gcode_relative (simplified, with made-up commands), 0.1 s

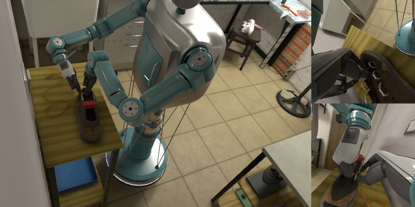R 430 -30 134, -36 44 -82, 18 90 40, 6, tips 15 31 124, 16 62 125, 7 44 74. L 394 -18 117, 27 36 -89, 4 92 38, 0, tips 15 -37 125, 16 -55 126, 7 -44 63. Base. Camera 604 781 1010, -42 -54 -73, -89 38 23

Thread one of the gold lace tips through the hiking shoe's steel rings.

T1 G91 G1 X-5.7 Y0.1 Z1.3 A0.0 B-0.1 C0.5 S6.2
T2 G91 G1 X-2.8 Y0.9 Z0.2
